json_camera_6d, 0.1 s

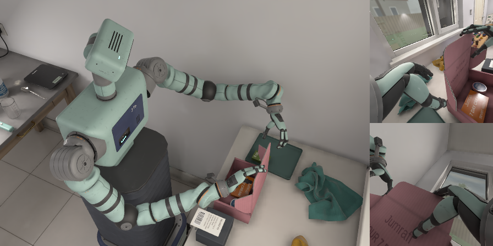R 257 190 1171, 91 1 41, 32 -62 -71, 81, tips 13 -9 104, 18 92 103, 3 87 105. L 349 74 1305, -30 88 36, -62 -47 63, 62, tips 13 -3 104, 18 -77 105, 3 -77 105. Base. Camera 1251, -3 -66 -75
{"right": {"position": [0.257, 0.190, 1.171], "rotation": [-0.247, -0.781, 0.574, 0.324, -0.624, -0.711], "gripper": 0.081, "thumb": [0.013, -0.009, 0.104], "index": [0.018, 0.092, 0.103], "middle": [0.003, 0.087, 0.105]}, "left": {"position": [0.349, 0.074, 1.305], "rotation": [-0.724, 0.035, -0.689, -0.621, -0.470, 0.628], "gripper": 0.062, "thumb": [0.013, -0.003, 0.104], "index": [0.018, -0.077, 0.105], "middle": [0.003, -0.077, 0.105]}, "base": [0.000, 0.000, 0.000]}

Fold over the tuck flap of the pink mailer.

{"right": {"position": [0.241, 0.190, 1.183], "rotation": [-0.247, -0.780, 0.574, 0.326, -0.625, -0.709], "gripper": 0.081, "thumb": [0.013, -0.009, 0.104], "index": [0.018, 0.087, 0.105], "middle": [0.003, 0.088, 0.105]}, "left": {"position": [0.349, 0.074, 1.305], "rotation": [-0.724, 0.035, -0.689, -0.621, -0.470, 0.628], "gripper": 0.061, "thumb": [0.013, -0.002, 0.104], "index": [0.018, -0.077, 0.105], "middle": [0.003, -0.076, 0.105]}, "base": [0.000, 0.000, 0.000]}
